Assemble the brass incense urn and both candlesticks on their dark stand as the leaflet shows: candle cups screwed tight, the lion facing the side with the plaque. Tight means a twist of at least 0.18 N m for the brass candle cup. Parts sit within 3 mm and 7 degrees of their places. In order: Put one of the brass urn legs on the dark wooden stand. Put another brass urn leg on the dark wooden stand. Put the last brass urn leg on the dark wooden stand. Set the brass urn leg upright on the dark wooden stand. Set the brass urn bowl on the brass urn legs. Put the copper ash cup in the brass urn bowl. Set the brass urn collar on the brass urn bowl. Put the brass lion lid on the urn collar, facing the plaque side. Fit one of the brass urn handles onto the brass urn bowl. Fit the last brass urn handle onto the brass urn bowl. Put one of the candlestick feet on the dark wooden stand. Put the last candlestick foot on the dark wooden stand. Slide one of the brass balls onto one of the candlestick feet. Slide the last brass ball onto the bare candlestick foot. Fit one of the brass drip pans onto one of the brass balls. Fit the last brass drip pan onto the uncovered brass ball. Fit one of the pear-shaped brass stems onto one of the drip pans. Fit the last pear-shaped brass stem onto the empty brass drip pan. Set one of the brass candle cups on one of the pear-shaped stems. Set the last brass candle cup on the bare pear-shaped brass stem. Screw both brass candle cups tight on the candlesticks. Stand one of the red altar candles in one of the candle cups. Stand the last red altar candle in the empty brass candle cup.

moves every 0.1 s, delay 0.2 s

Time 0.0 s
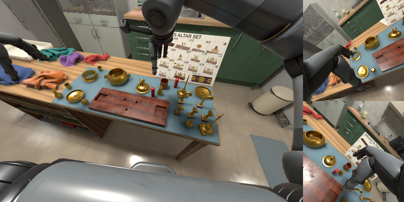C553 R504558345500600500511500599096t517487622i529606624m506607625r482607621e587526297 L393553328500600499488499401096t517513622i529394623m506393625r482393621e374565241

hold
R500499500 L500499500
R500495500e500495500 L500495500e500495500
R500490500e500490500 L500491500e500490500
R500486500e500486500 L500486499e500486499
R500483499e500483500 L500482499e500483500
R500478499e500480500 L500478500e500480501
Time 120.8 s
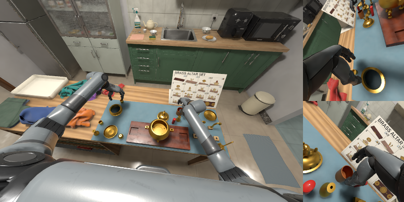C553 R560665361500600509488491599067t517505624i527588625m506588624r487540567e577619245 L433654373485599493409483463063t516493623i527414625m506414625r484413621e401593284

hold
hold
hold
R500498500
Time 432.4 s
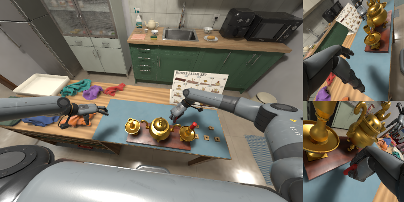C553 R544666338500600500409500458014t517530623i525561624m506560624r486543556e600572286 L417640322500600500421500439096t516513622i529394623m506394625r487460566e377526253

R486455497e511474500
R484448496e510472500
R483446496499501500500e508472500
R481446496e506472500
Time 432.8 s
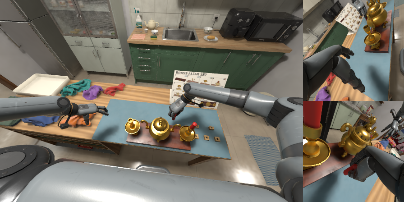C553 R538646336500600500409500458014t517530623i525561624m506560624r486543556e605562286 L417640322500600500420500439096t516513622i529394623m506394625r487460566e377526253

R479448495
R473452493499501500500
R466458491
R458468490
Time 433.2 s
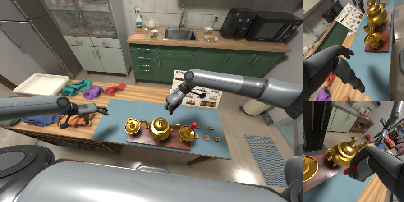C553 R529626334500600500409500459014t517530623i525561624m506560624r486543556e606550286 L417639322500600500421500439096t516513622i529394623m506394625r487460566e377526253

R452477489e482489517
R447488487499500500500
R445496487499501500500
R444501487
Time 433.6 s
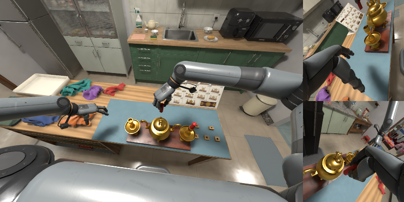C553 R506616328501600498408500460014t517530623i525561624m506560624r486543556e599547293 L417640322500600500421500439096t516513622i529394623m506394625r487460566e377526253

R445503486t502511498e465502520
R446505486e463499519
R448506487
R456508489500501501500
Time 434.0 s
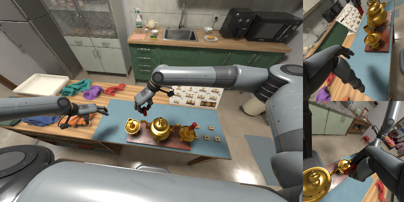C553 R484617323501600498408500460014t517530624i525561624m506560624r486543556e583547302 L417639322500600500421500439096t516513622i529394623m506394625r487460566e377526253

R465509492
R478509495
R489507498
R496504499
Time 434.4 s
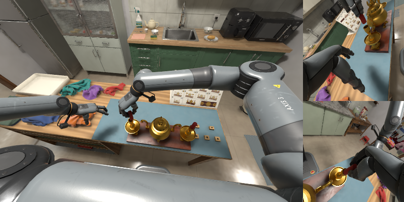C553 R469620319501600498408500461014t517530624i525561624m506560624r486543556e571550306 L417639322500600500421500439096t516513622i529394623m506394625r487460566e378525253

hold
hold
hold
hold
R500501500501500499500
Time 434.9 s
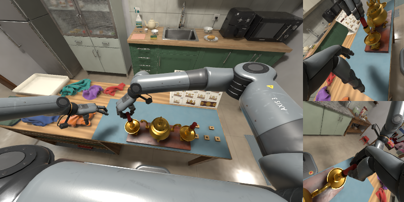C553 R467621319500600498408499461014t517530624i525561624m506560624r486543556e570550306 L417639322500600500421500439096t516513622i529394623m506394625r487460566e377525253

R500503500
R500504500501500499500
R501505500
R500505500
R500506500
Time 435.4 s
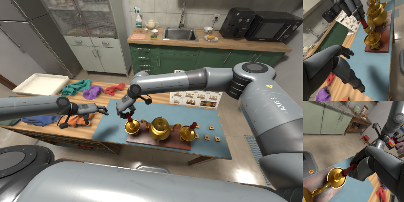C553 R468623319502600499408501461014t517530624i525561624m506560624r486543556e570550306 L417639322500600500421500439096t516513622i529394623m506394625r487460566e377525253

R500506500
R500505500
R500505500
R500505500e499498500
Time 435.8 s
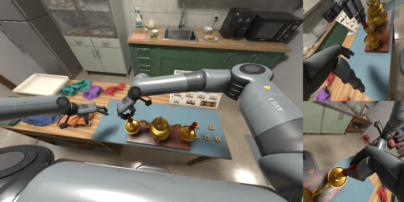C553 R467625319502600499408501461014t517530624i525561624m506560624r486543556e569552306 L417639322500600500421500439096t516513622i529394623m506394625r487460566e377525253

R500505500e499498500
R500505500
R500506499
R500505500
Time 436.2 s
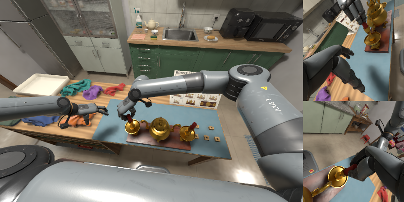C553 R468628319502600499408501461014t517530624i525561624m506560624r486543556e568553306 L417640322500600500421500439096t516513622i529394623m506394625r487460566e377526253

R500504500
R500500500
hold
R500500500
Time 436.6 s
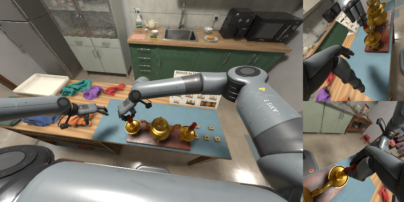C553 R467629320502600499408501461014t517530624i525561624m506560624r486543556e568553307 L417640322500600500421500439096t516513622i529394623m506394625r487460566e377526253

hold
hold
hold
R500500500500501499500t500508498i500496499m500497499
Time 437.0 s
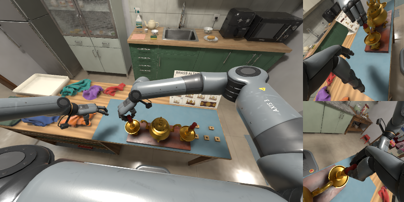C553 R468629319502600499408501461014t517530624i525561624m506560624r486543556e568553306 L417640322500600500421500439096t516513622i529394623m506394625r487460566e377526253

Rt500503500i500499500m500499500
Rt500499500i500501500m500501500
R500499500t500499500i500501500m500501500
R500495500t500498500i500502500m500502500
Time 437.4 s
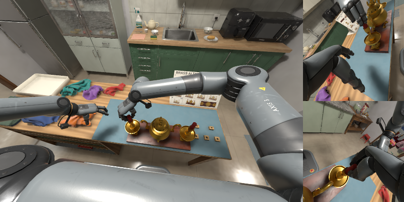C553 R468629319503600499408502462016t517529624i525561625m506560625r486543556e568553306 L417640322500600500421500439096t516513622i529394623m506394625r487460566e377526253

R500489500t500498500i500502500m500503500
R500481500t500495500i501506500m500507500r500499502
R501474500500501500500t500499500i500502500m500503500r500499505
R505469503500504500500t500495500i501506500m500507500r500499505
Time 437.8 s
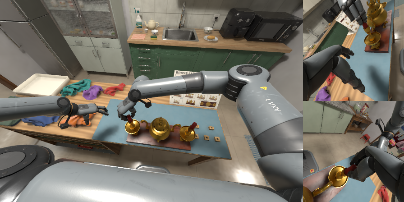C553 R467625319502600499408502462023t517526624i525565625m506564625r486542557e569551306 L417640322500600500421500439096t516513622i529394623m506394625r487460566e377526253

R510469507500507500500t500491500i501510500m500510500r500499505e515479497 Le500500500
R522475514500511500500t500486500i501515500m500515500r500499505e524480493
R534485521500515500500t500483500i502517500m500517500r500499505e532484489
R543498525500517501500t500482500i502518500m500518500e536491486
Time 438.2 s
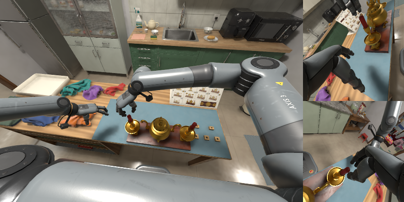C553 R471613322502600500405502469038t517519624i526573625m506574625r487541562e576543305 L417640322500600500420500439096t516513622i529394623m506394625r487460566e377526253

R548508527500518501500t500482499i501514500m500518500
R551515524500519500500t500483498i501514500m500517500
R552518520500518499500t500487497i501511499m500514499
R553519515500518500500t500493498e534498476
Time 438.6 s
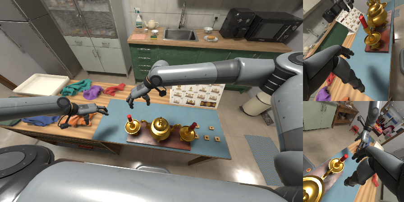C553 R490613333501600499400501496082t517497624i528594625m506596625r487540566e592541297 L417640322500600500420500439096t516513622i529394623m506394625r487460566e377526253

R554519511500518500500i500504498e531496475
R555518506500518500500m500501500
R555518502500518500500
R555519497500518499500
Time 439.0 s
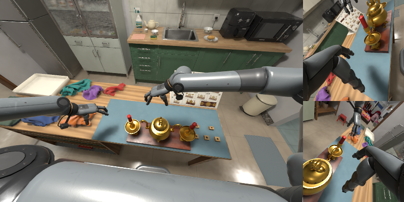C553 R513621339501600499403501523096t517488622i529601625m506607624r487540567e606540286 L417640322500600500421500439096t516513622i529394623m506394625r487460566e377526253

R555519493500518499500
R554518488501518500500
R553518484501518500500
R551517481500518500500
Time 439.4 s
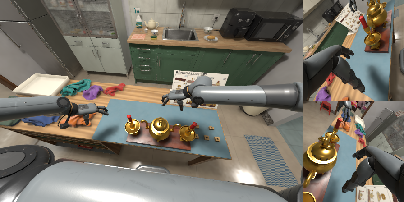C553 R538629337500600499413501549096t517488622i529602625m506607624r487540567e619541270 L417639322500600500421500439096t516513622i529394623m506394625r487460566e377526253

R549516479500517500500
R542514480500515500500
R533512483500512499500
R522508489500508499500
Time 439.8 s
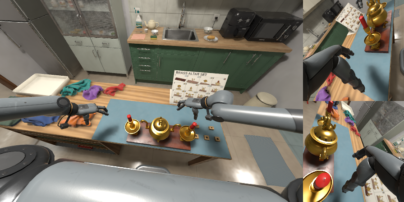C553 R561637328500600500431500572096t517487622i529602625m506607624r487540567e626542251 L417639322500600500421500439096t516513622i529394623m506394625r487460566e377526253

R513504494500504500500
R506502498500502500500
hold
hold
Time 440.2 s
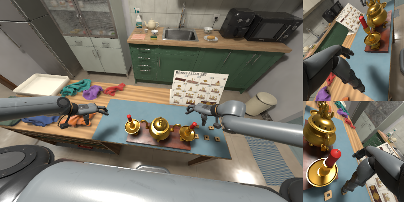C553 R568639324500600500437500578096t517487622i529602625m506607624r487540567e627541245 L417639322500600500421500439096t516513622i529394623m506394625r487460566e377526253

hold
hold
hold
hold
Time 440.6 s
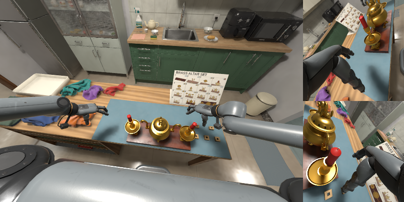C553 R568640324500600500437500578096t517487622i529602625m506607624r487540567e627541245 L417639322500600500421500439096t516513622i529394623m506394625r487460566e377526253

hold
hold
hold
hold
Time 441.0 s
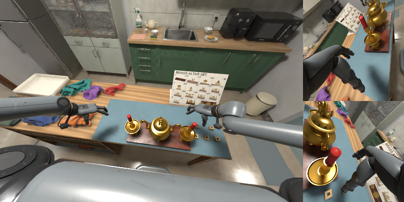C553 R568640324500600500437501578096t517487622i529602625m506607624r487540567e627541245 L417640322500600500421500439096t516513622i529394623m506394625r487460566e377526253

hold
hold
hold
hold
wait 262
done
